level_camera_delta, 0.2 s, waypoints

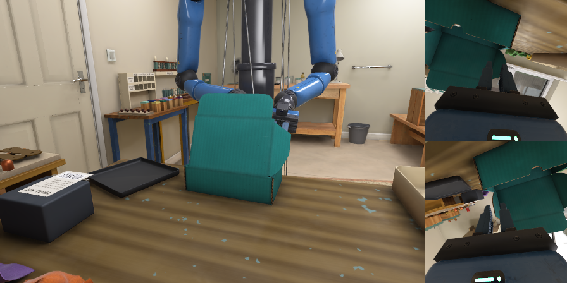R 0 171 735, -39 33 -86, 89 -10 -45, 20. L 166 170 666, -33 32 -89, 94 10 -32, 20. Base. Camera 288, -1 26 97, 100 2 0

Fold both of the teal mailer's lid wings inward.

R499499499501499500500 L500499498501501498500 B500500500
